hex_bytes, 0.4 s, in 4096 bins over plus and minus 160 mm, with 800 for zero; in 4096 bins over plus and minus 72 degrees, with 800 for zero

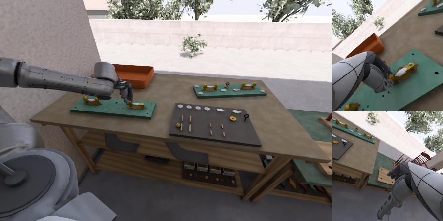R 613 227 83, 0 100 0, 49 0 87, 104, tips 9 -10 133, 25 112 135, 7 113 135, -11 113 131. L -212 420 608, -1 100 0, -17 0 -98, 9, tips 16 -37 133, 25 -65 135, 7 -60 134, -11 -46 60. Base. Head 29 39. Camera 482, 0 63 78, 100 0 0

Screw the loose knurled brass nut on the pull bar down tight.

80080080080080080000080080080080080080080080080080080080080B80A7FE800800800E937F496488D82771E85680478B841800800800800800800800800
